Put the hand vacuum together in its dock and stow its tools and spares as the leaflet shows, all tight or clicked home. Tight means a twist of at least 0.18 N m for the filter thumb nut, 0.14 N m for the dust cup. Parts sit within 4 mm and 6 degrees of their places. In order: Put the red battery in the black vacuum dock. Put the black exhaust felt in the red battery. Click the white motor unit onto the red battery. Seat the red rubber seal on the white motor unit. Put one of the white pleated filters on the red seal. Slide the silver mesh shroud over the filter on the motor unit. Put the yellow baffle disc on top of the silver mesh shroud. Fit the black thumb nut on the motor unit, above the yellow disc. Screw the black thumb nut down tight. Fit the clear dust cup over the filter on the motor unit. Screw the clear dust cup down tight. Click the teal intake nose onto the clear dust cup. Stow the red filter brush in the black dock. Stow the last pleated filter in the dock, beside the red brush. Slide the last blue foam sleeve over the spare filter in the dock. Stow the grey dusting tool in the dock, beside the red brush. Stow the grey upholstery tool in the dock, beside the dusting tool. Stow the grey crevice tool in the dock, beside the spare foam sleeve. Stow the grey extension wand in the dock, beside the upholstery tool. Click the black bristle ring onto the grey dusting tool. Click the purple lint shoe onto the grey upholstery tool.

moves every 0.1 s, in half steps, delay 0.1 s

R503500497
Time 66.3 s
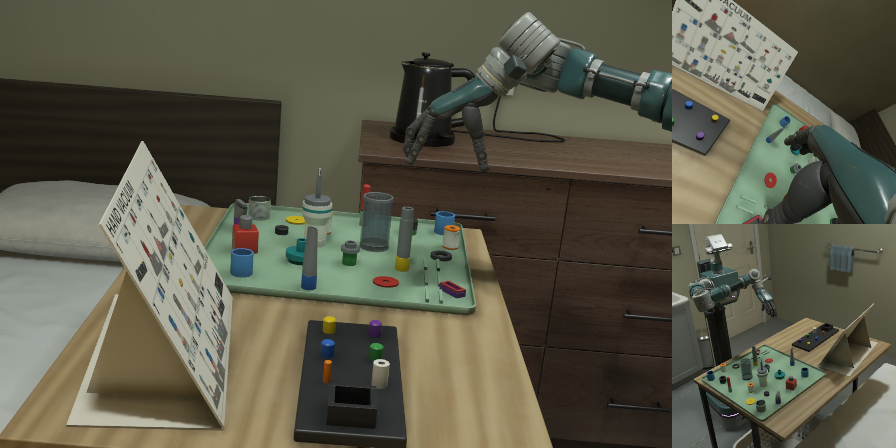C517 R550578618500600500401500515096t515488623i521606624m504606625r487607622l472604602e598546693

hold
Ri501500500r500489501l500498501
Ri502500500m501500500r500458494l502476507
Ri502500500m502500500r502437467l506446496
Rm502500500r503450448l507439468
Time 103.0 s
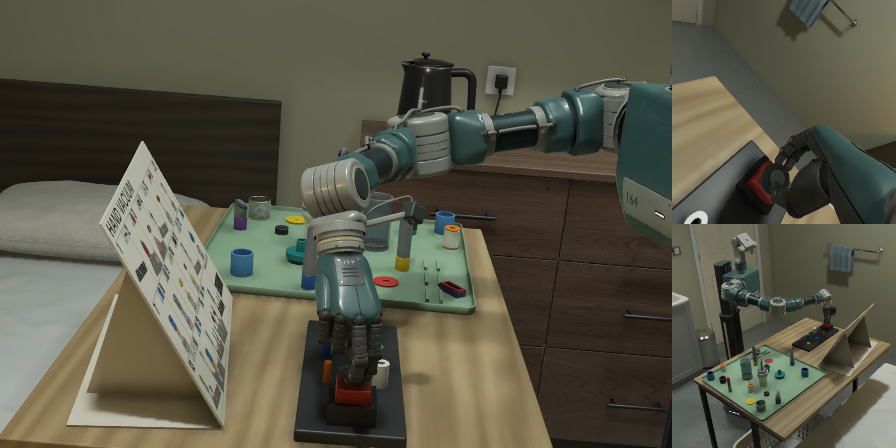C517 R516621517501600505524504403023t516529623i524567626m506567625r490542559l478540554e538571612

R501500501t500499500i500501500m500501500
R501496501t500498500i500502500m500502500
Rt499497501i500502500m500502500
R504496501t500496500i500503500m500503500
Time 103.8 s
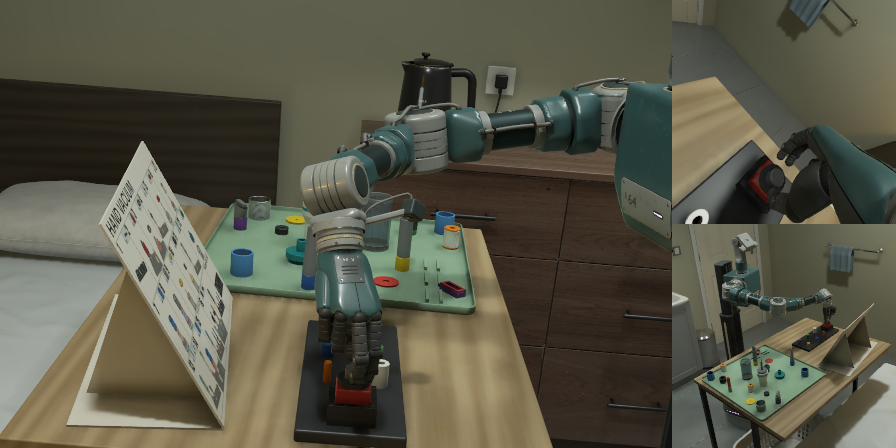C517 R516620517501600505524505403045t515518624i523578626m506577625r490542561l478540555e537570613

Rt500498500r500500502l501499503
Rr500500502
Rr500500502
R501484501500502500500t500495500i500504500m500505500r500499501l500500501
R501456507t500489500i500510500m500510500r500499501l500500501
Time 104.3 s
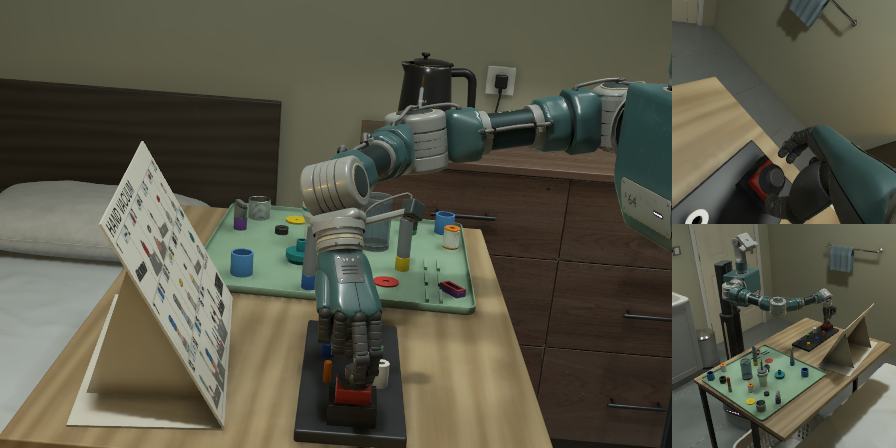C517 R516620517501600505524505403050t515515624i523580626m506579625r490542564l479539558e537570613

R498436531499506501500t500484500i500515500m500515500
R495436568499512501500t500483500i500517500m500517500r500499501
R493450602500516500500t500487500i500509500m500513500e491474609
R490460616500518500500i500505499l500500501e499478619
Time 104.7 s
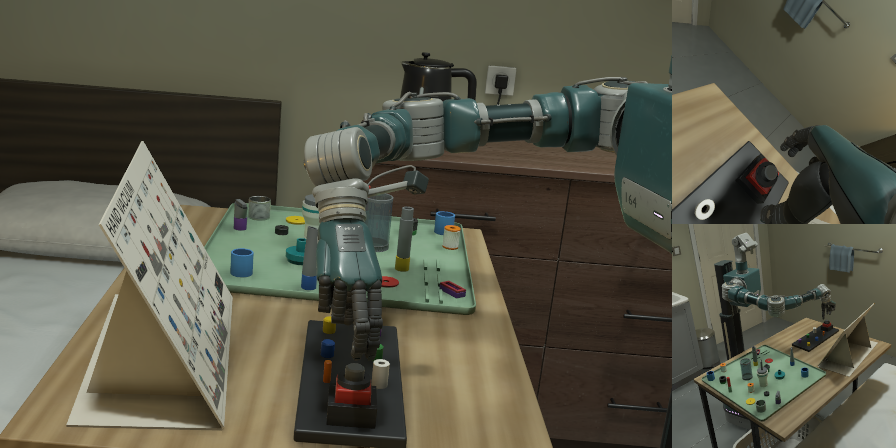C517 R515610523501600504520504402082t515499624i523596626m506595626r490541565l479539559e536566621

R492468617500518500500e507484616
R492474617500516500500e515492613
R492478617500516500500i500501500e524490613
R490482619500516500500e530490607
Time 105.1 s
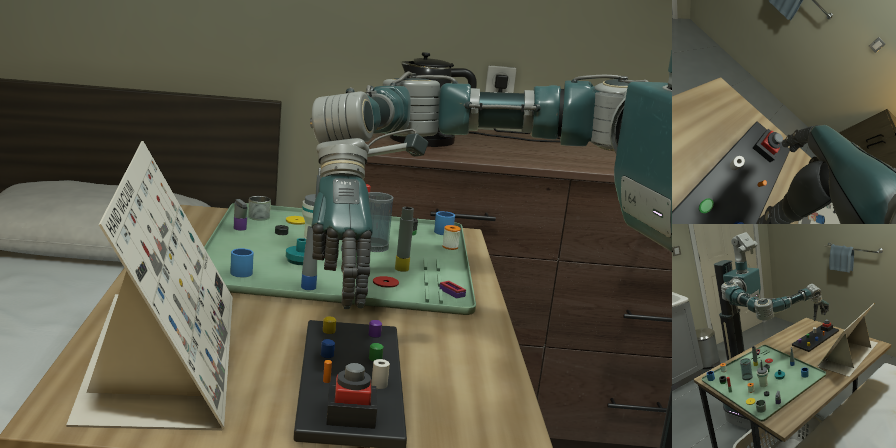C517 R513603547501600503507503400095t515492624i524601625m506602626r490540566l479539560e537562645

R490482619500518497500
R492484617500518497500
R492484617500516500500
R493488619501516501500
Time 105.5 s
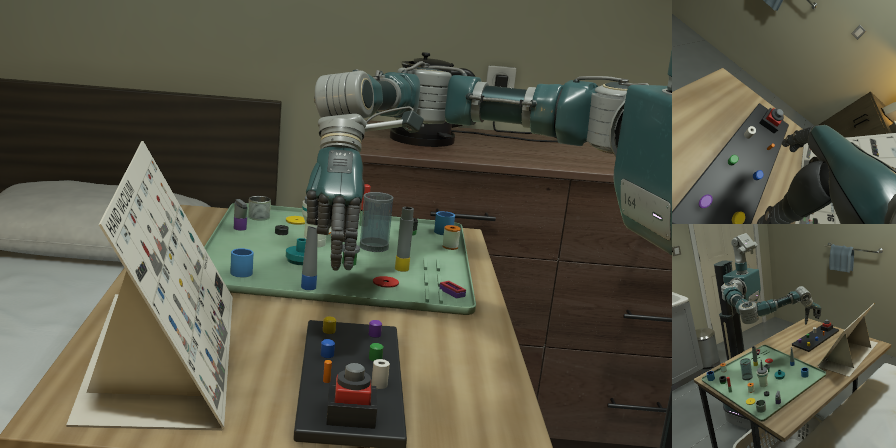C517 R510600574502600502494502400095t515492624i524602625m506602626r490540566l479539560e546561671

R492488620500516500500e558490584
R492488620500518500500
R490488619500518500500
R492492617500516500500
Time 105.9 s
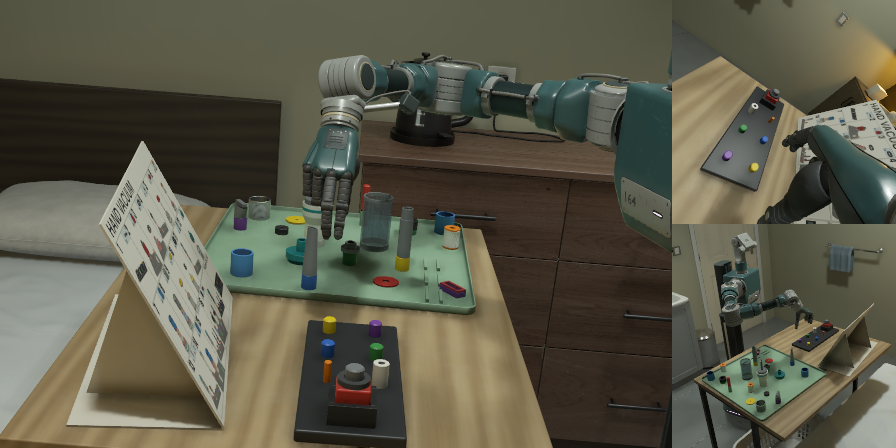C517 R508597595501600502484502401095t515492624i524602625m506602626r490540566l479539560e556559684

R490490619500516500500
R490490622500518500500
R492490620500518500500
R492492620501516501500
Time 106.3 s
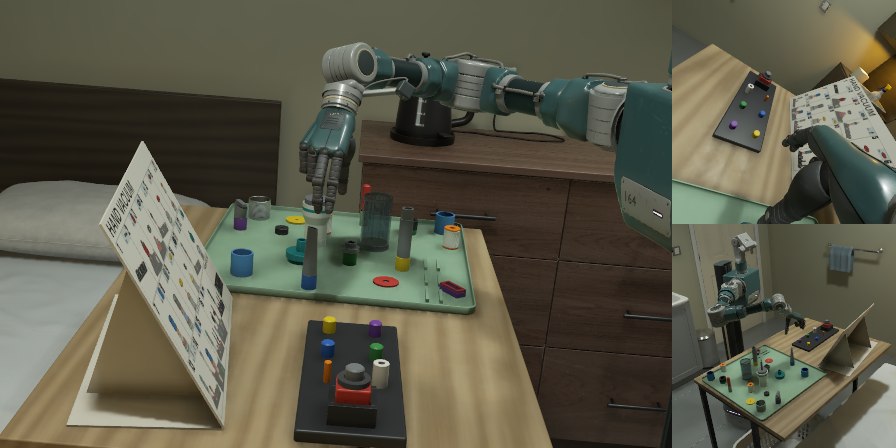C517 R505596619501600501472501404095t515492624i524602625m506602626r490540566l479539560e569559697

R490492619501516501500
R490494619500518500500
R492494620500518500500
R492494620501516501500
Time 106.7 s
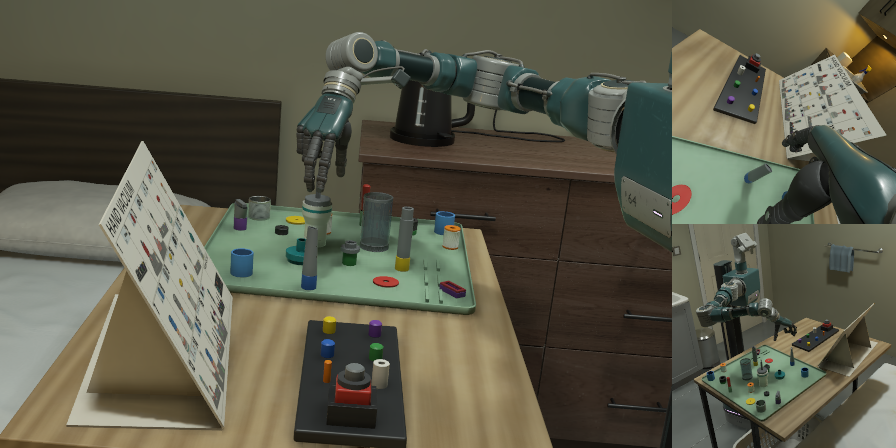C517 R503594646501600500460500409095t515492624i524602625m506602626r490540566l479539560e583558705

R492496620501516501500
R493498619500518500500
R492498617500518500500
R491500615500516500500
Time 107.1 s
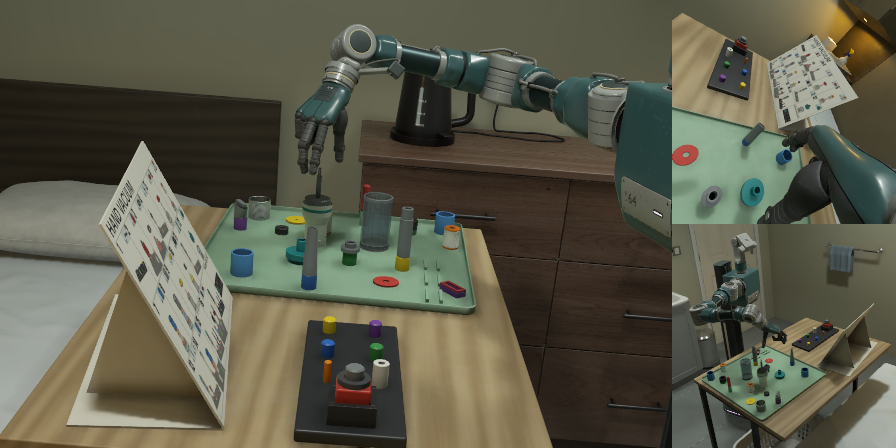C517 R501594668500600500450500413095t515492624i524602625m506602626r490540566l479539560e589558708

R494502600501514501500
R497506578501512501500
R498506548
R500504520
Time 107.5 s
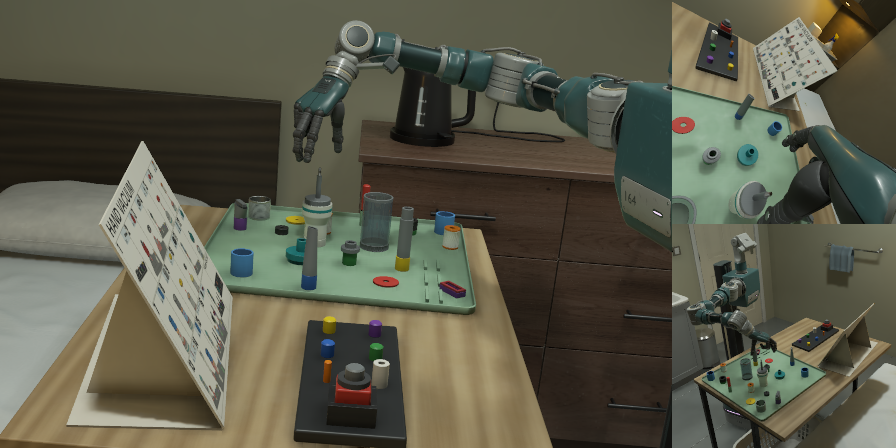C517 R499595689500600499441499419095t515492624i524602625m506602626r490540566l479539560e591557709

hold
hold
hold
R504526501t500503500i500497500m500498500
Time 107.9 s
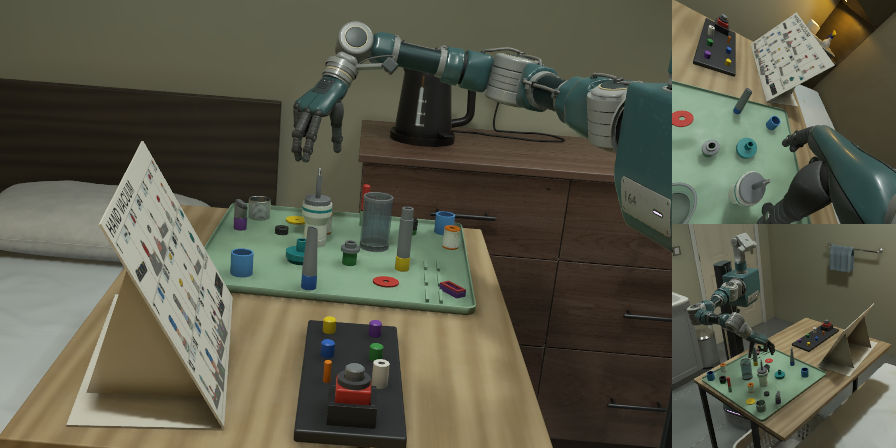C517 R498595691500600500441500419095t515492624i524602625m506602626r490540566l479539560e591557709

R504556501t500505500i500495500m500496500
R504574501m500495500
R503574500t500504500i500496500m500495500
R504572499t500505500i500496500m500495500
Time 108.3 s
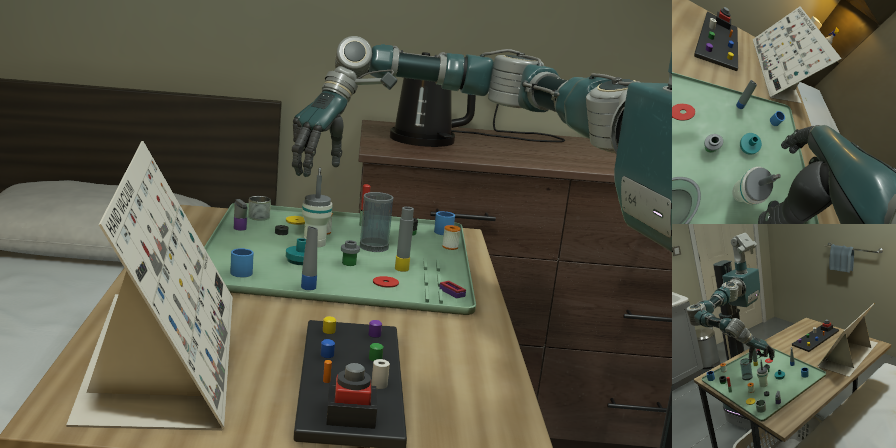C517 R499606691500600500441500419085t515497624i523596626m506597625r490540566l479539560e592558709

R504570499t500505500i500496500m500495500
R503560497t500505500i500496500m500495500
R503546497t500505500i500496500m500495500
R501530499t500505500i500496500m500495500
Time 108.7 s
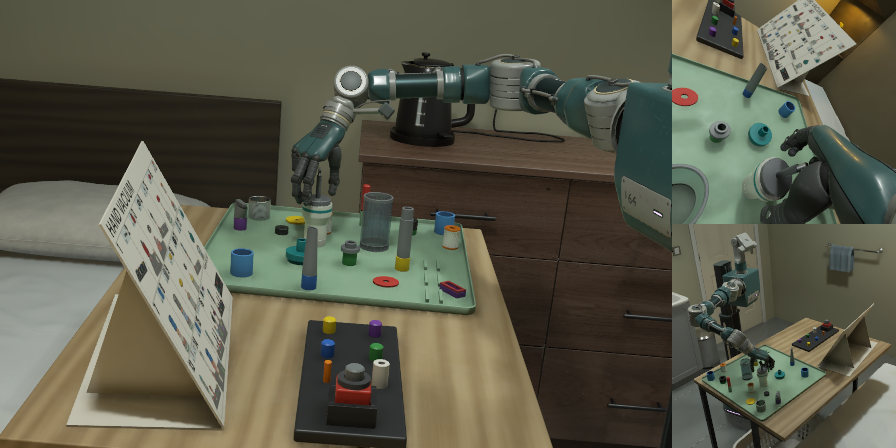C517 R499620691500600500441500419073t515503624i523591626m506591625r490540566l479539560e591560709

R503520500t500505500i500496500m500495500
R501510499t500504500i500496500m500495500
Rt500504500i500496500m500495500
R503498497t500504500i500496500m500495500
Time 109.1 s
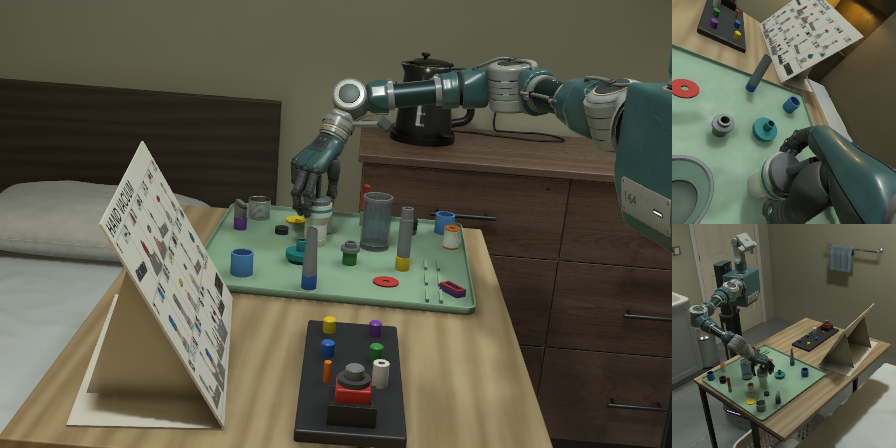C517 R499624691500600500441500419063t515508624i523587626m506586625r490540566l479539560e591560709

Rt500504500i500496500m500495500
Rt500504500i500496500m500495500
Rt500504500i500495500m500499500
Rt500499500i500495500
Rt500505500i500498500m500496499
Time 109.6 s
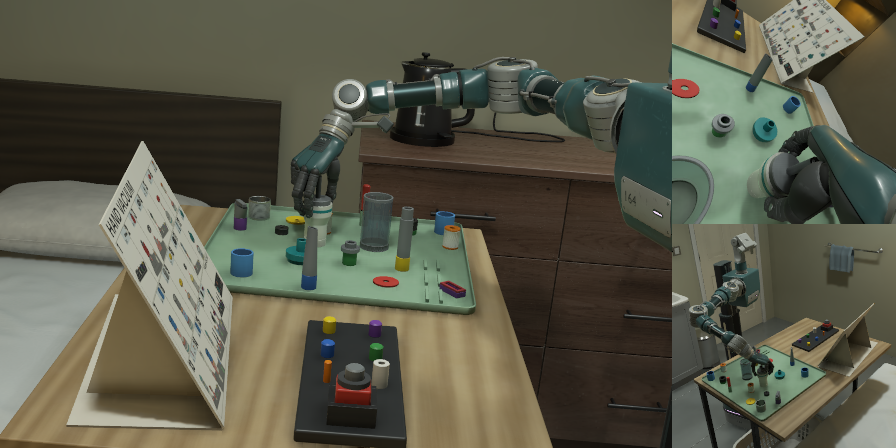C517 R499624691500600500441500419054t515512624i523581626m506581626r490540566l479539560e591560709

Rt501518498i500493499m500490498r500500498l501501498
Rt502530494i499487498m500485496r500500497l501500497
Rt502532493i499485498m500484496l501500497
Rt503533492i499483497m500482495r500500497l501500497
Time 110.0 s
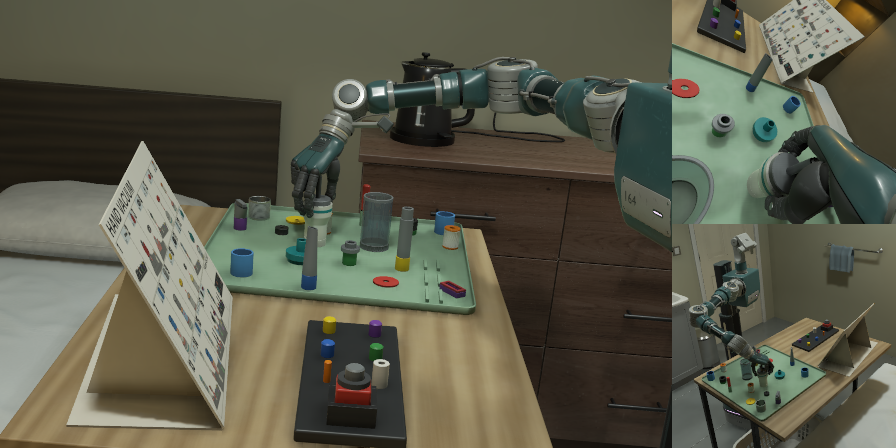C517 R499624691500600500441500419051t515514624i524580625m506580625r490540563l479539557e591560709

Rr500500497
Ri498483497l500500498
Rr500500497l500500498
hold
Rr500501497l500501498
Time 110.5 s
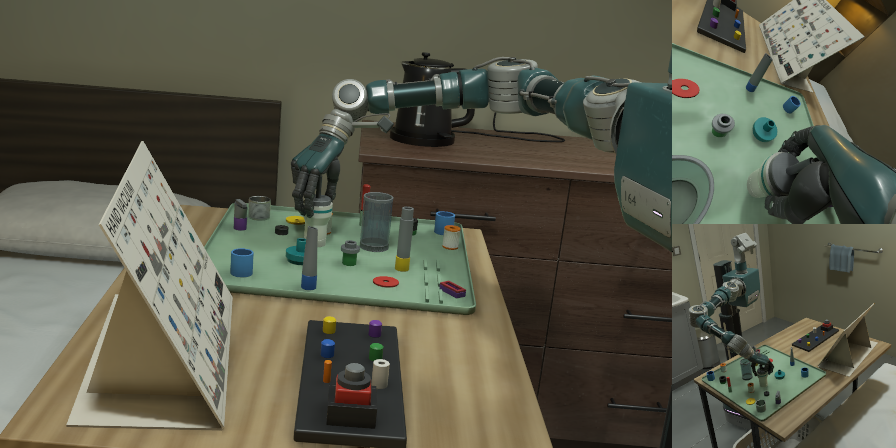C517 R499624691500600500441500419051t515514625i524580625m507579625r490540559l479539554e591560709

R503496497
hold
Rr499501499l500501499
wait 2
R504466493r500501499l500501499
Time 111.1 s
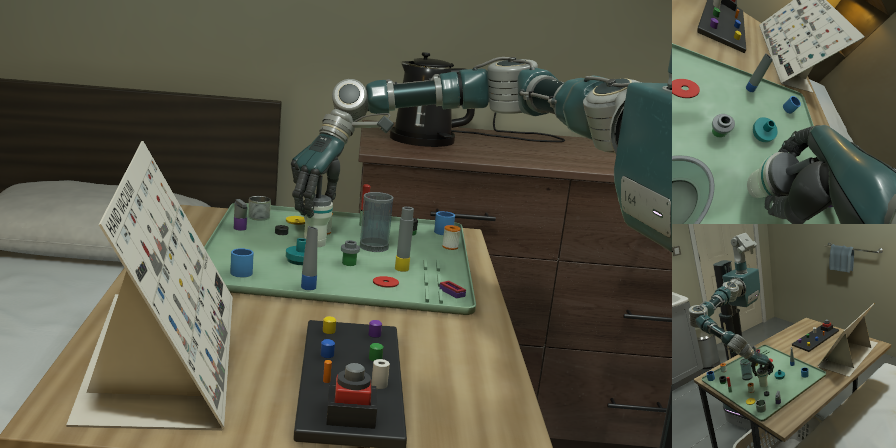C517 R499624691500600500441500419051t515514625i524580625m507579625r490542557l478541552e591560709

R503432486
R504400470
R506394450
R508400429
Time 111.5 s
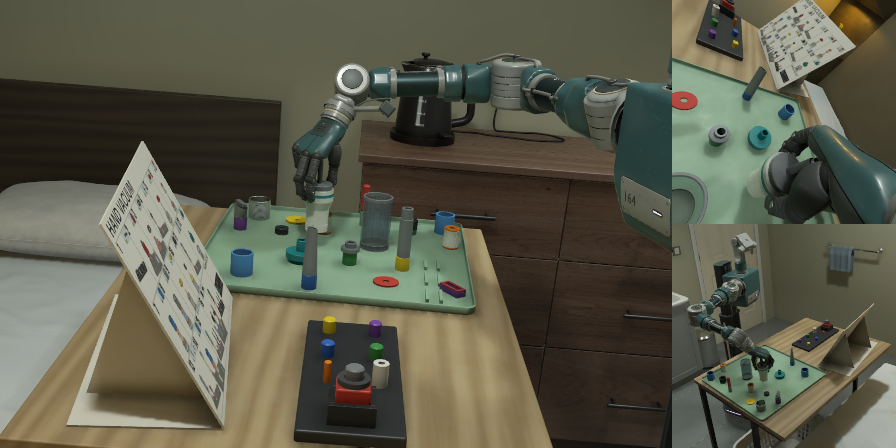C517 R499610688500600500441500419051t515514625i524580625m507579625r490542556l478542551e593558709

R509414414
R512430399
R511440391
R511452385
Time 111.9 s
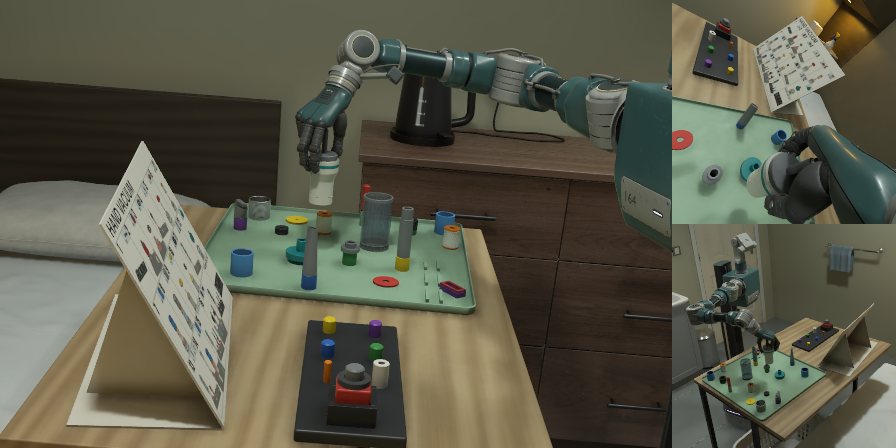C517 R500596673500600500441500419051t515514625i524580625m507579625r490542556l478542551e592558709

R513462384
R513470381e463502486
R514474380e457500484
R513480378e452502478
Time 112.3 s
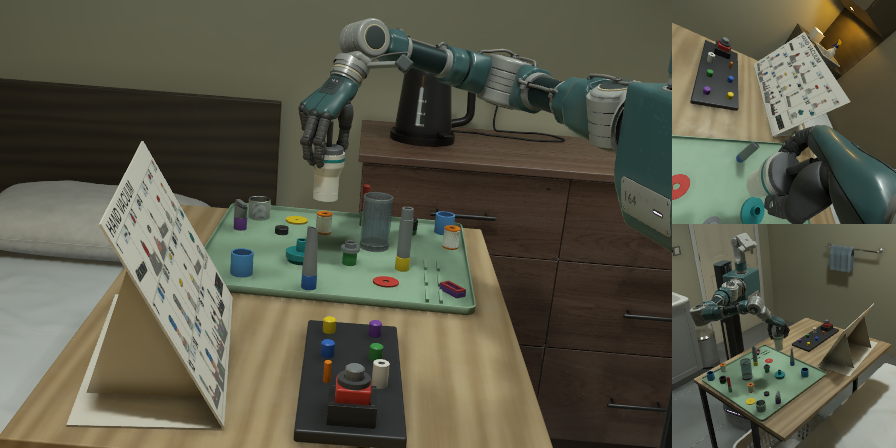C517 R503588648500600500441500419051t516514625i524580625m507579625r490542556l478542551e584558706

R514486377e446504472
R514490377e442502468
R514492377
R514496377
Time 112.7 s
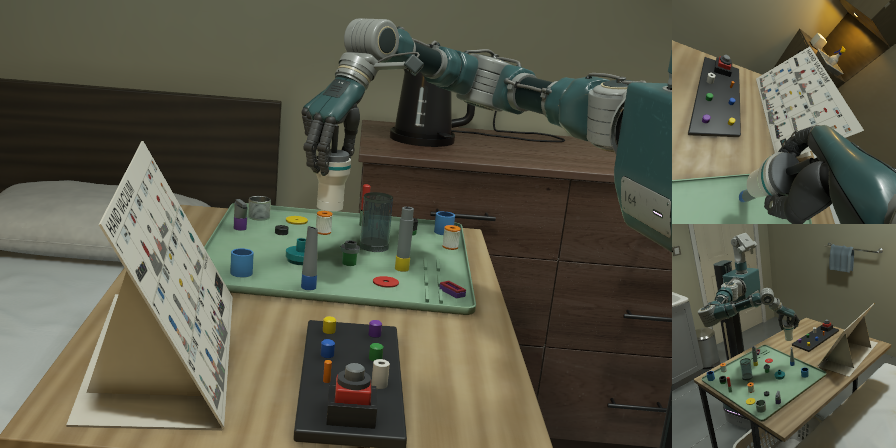C517 R505585626500600500441500419051t516514625i524580625m507579625r490542556l478542551e575558701

R514500377497500500500
R514502380
R514504380
R516504378
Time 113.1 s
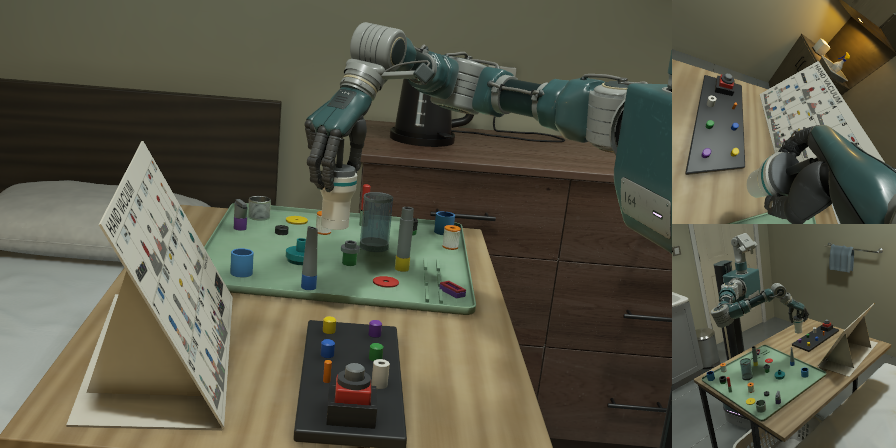C517 R508586599500600500441500419051t516514625i524580625m507579625r490542556l478542551e558560687

R514508377e437500422
R513510378e441498417
R514510380e445496410
R514512380e449498406
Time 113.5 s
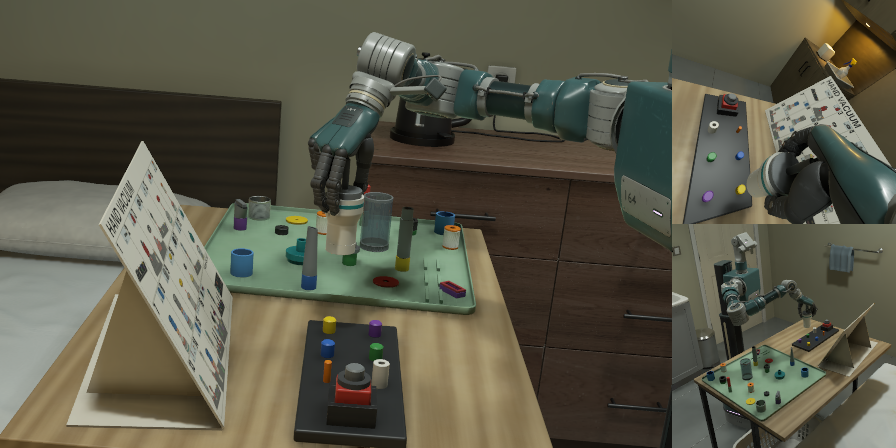C517 R510588575500600500441500419051t516514625i524580625m507579625r490542556l478542551e545559670

R514514380
R514518380
R514516380
R516522381
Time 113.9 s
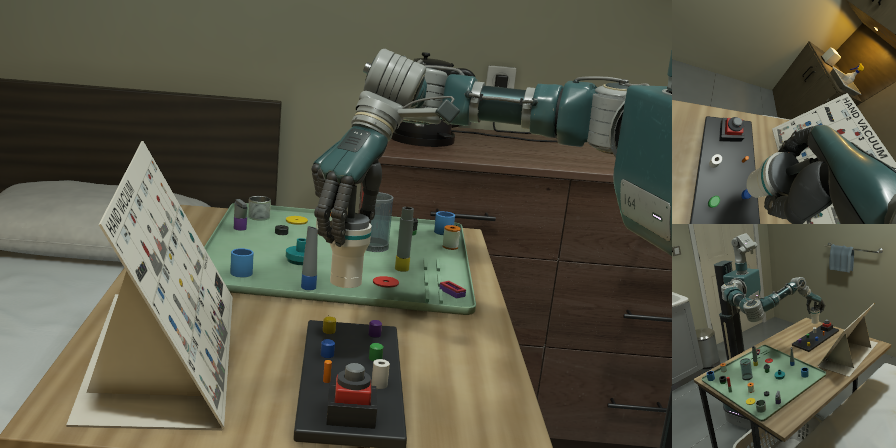C517 R512591551500600500441500419051t516514625i524580625m507579625r490542556l478542551e537560649

R514524382
R514524385
R514526391e496504395
R512524414
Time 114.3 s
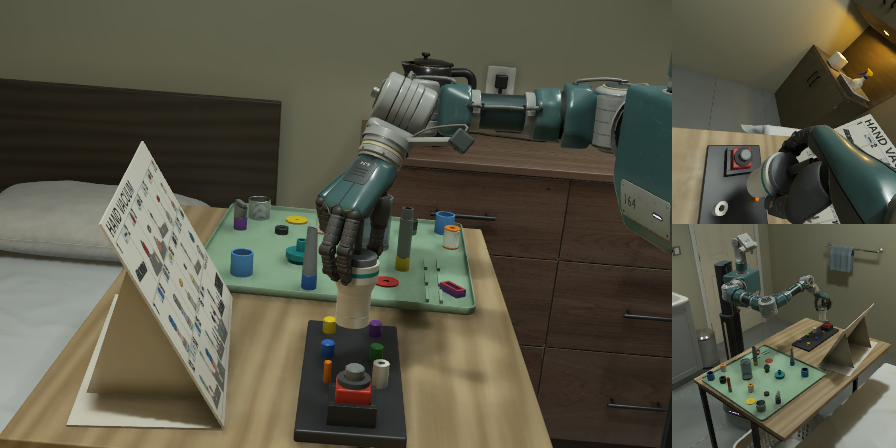C517 R515596528500600500441500419051t516514625i524580625m507579625r490542556l478542551e535562628

R508522438
R504514470
R503504489
hold
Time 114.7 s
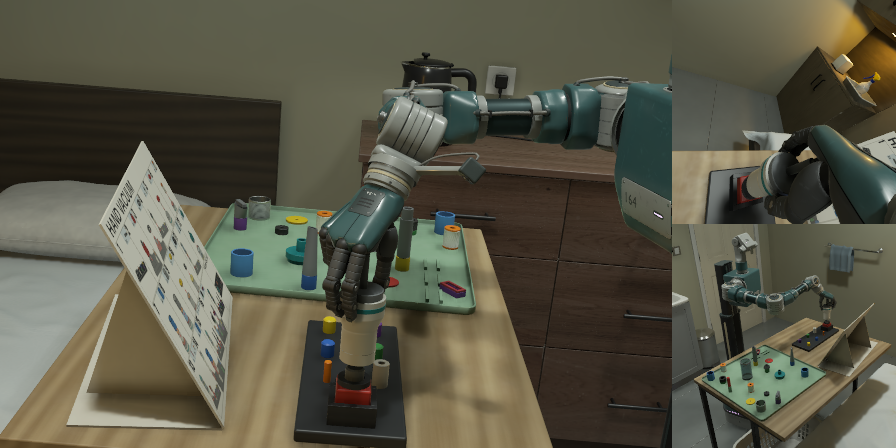C517 R516600517500600500441500419051t516514625i524580625m507579625r490542556l478542551e535562620

hold
hold
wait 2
R501498501
hold
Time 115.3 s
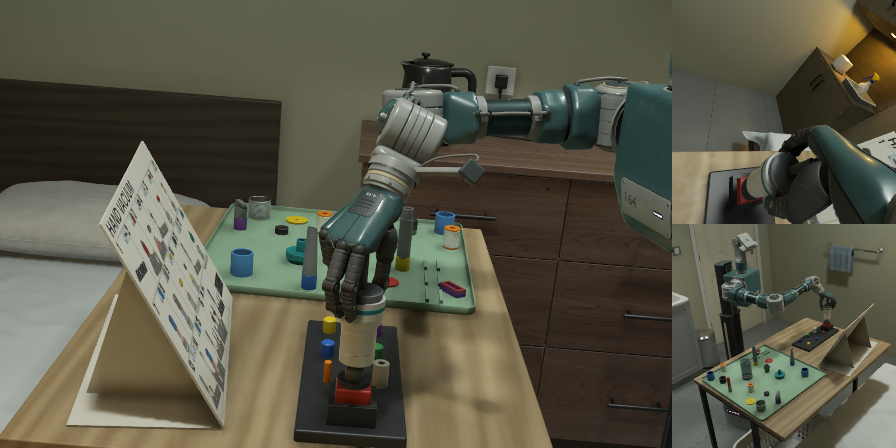C517 R516600517500600500441500419051t516514625i524580625m507579625r490542556l478542551e535563620

hold
hold
R506506500503500500500
R506512500
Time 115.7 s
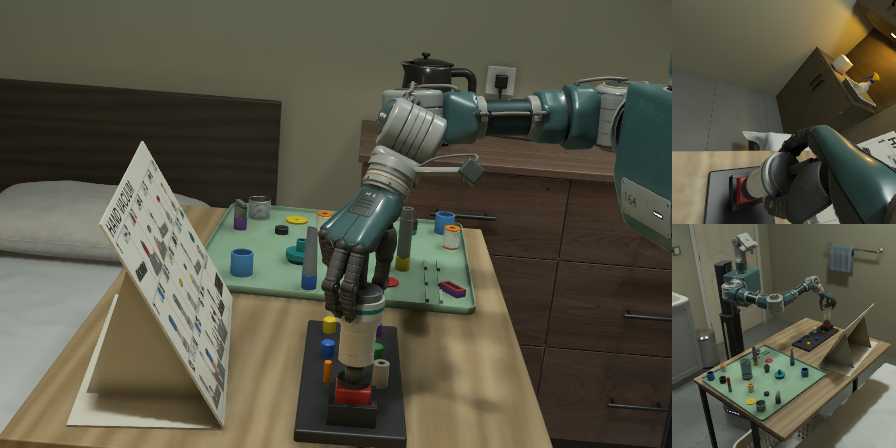C517 R516601518500600500441500419051t516514625i524580625m507579625r490542556l478542551e535563621

R503514500503500500500
R501508499
R501504499
R501504499
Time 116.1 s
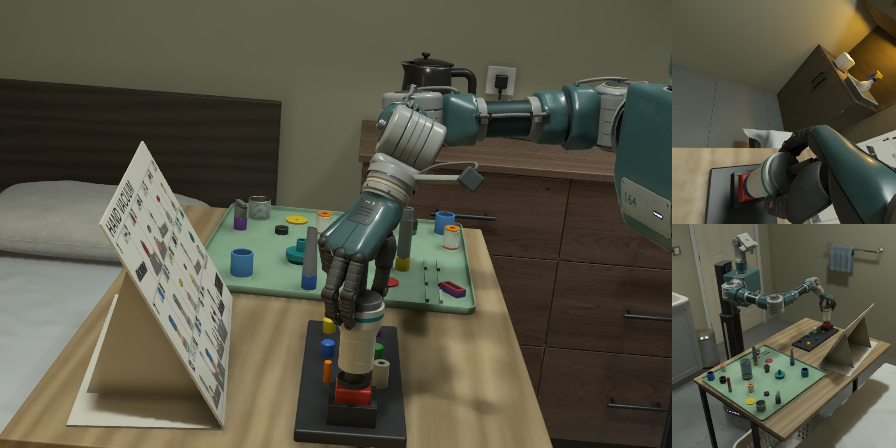C517 R516603518500600501441501419051t516514625i524580625m507579625r490542556l478542551e536564620

R500504500
R500504500
R501502499
R504500499
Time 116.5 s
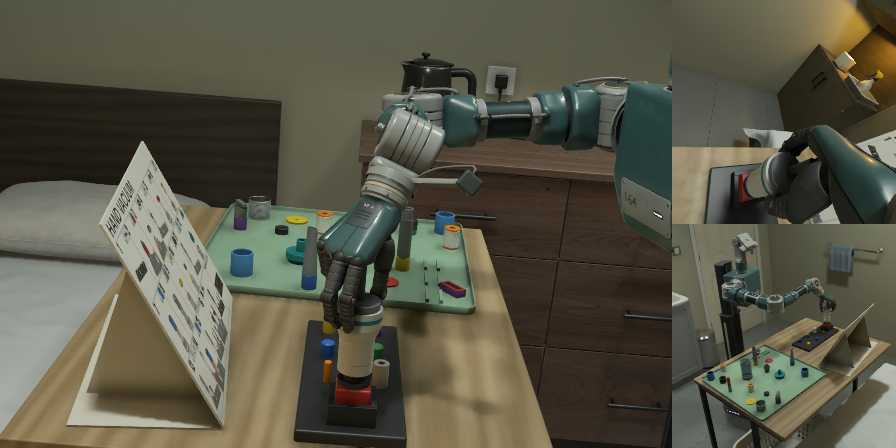C517 R515604518500600501441501419051t516514625i524580625m507579625r490542556l478542551e536564620

Rm499483496r500501500
R504498499
hold
hold
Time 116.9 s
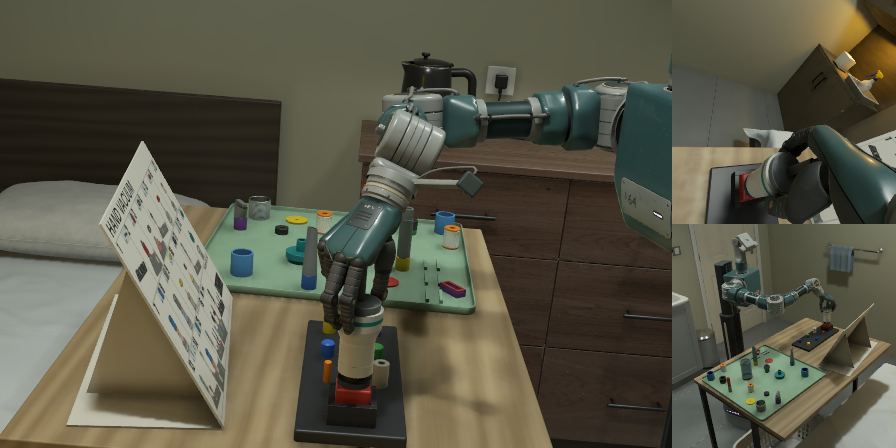C517 R515604518500600501441501419051t516514625i524580625m506579626r490543556l478542551e536564620

R503508500t503538489i499481497m499481495
R503518500t503539488i499480496m499480494
R503524500
R503520497i498480496m500480494
R501526499
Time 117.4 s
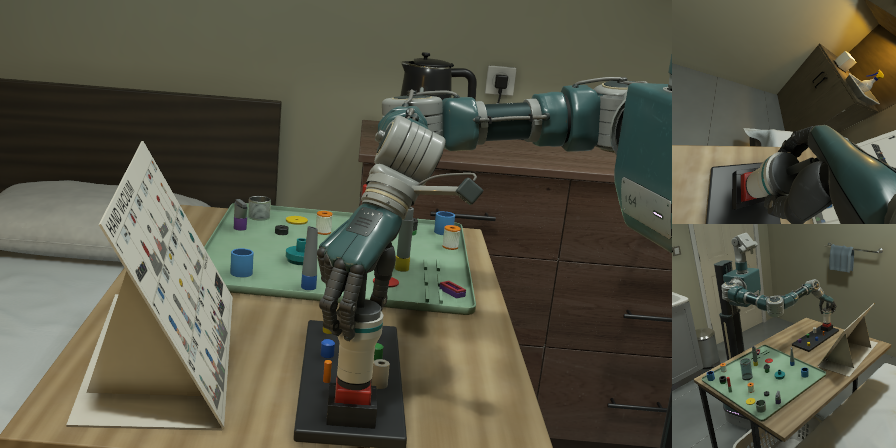C517 R516606518500600501441501419050t516514624i524579625m505579625r490543556l478542551e536566620

R501532499
hold
R503528500
R503516500
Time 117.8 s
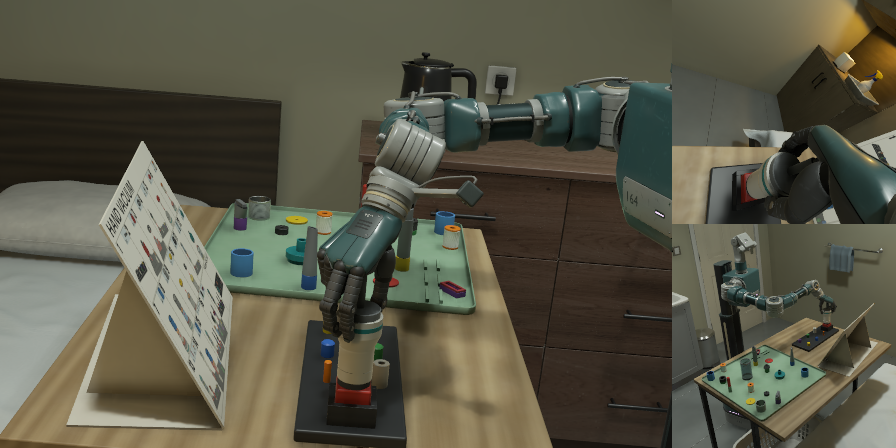C517 R515607518499600500441500419050t515513624i524579625m506578625r490543556l478542551e536567620

R503502500
R503496500
R504490501e499488501
R504484501
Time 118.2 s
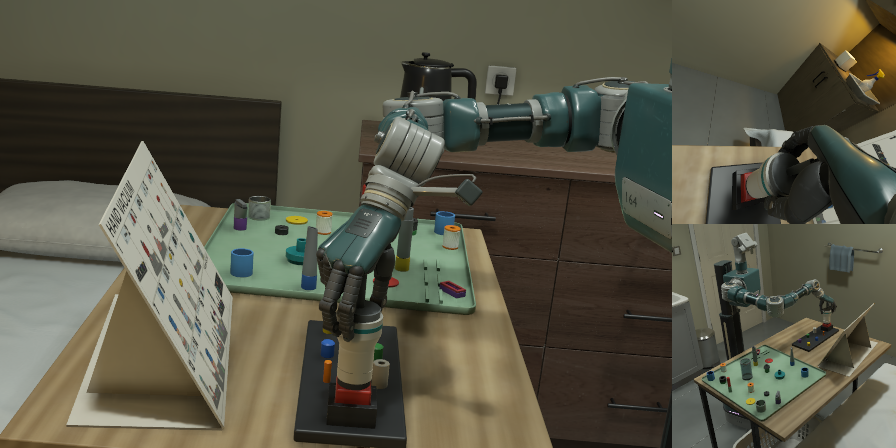C517 R515607518500600501441501419050t515513624i524579625m506578625r490543556l478542551e536566620

R503478500
R504482499
hold
hold
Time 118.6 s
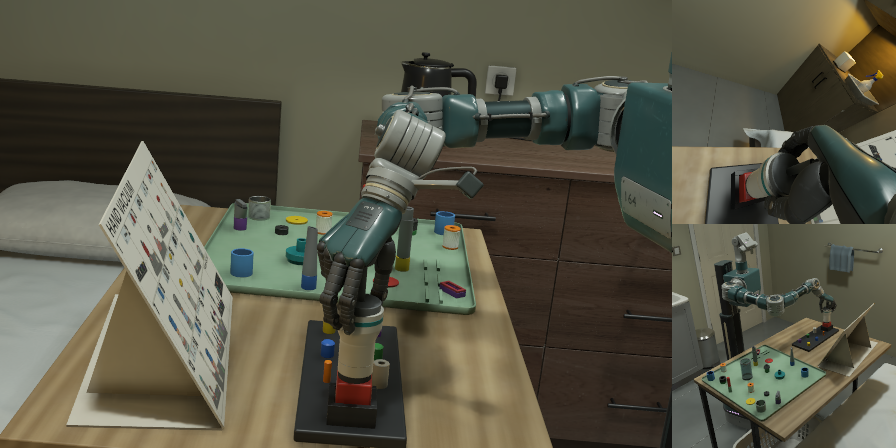C517 R515604518500600501441501419050t515513624i524579625m506578625r490543556l478542551e536564620

hold
R503504500t502536491i498483497m500483495
R503510500t502533493i499485498m500484496
R503512500t502531493i499486498m500485496
R501506499t502529494i499486498m500486496
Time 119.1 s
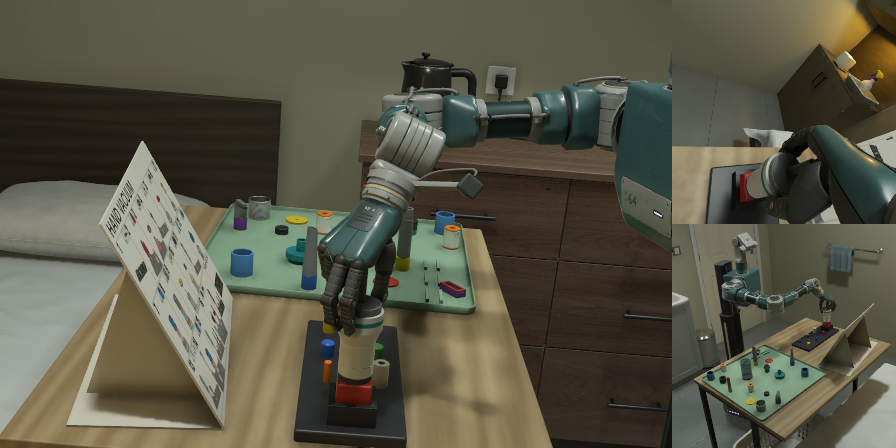C517 R516606518500600501441501419051t515513624i524579625m506579625r490543556l478542551e536565620

Rt501527494i499486498
Rt501527495i499487498
Rt501526495
Rm500487496
Ri499488499m500487497
R503498500t501513499i499494500m500493499
Rt500500501i499500500m499500500
Rt500499500i500501500m500501500
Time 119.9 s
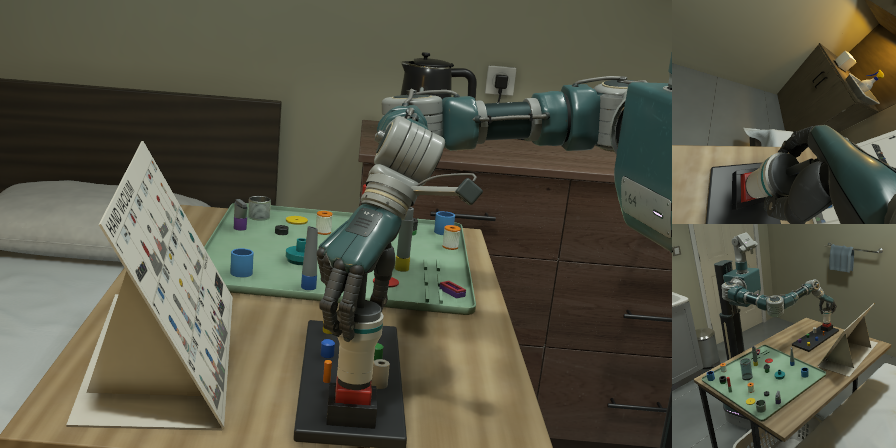C517 R515606518500600501441501419054t515511625i524580626m506579626r490543556l478542551e536565620

R503498500t500499500i500502500m500502500
Rt500499500i500502500m500502500
Rt500498500i500502500m500502500
Rt500493500i500508500m500507500r500498503l500499503
Rt500492500i500509500m500509500r500497504
Rt500494500i500506500r500498507l501498506
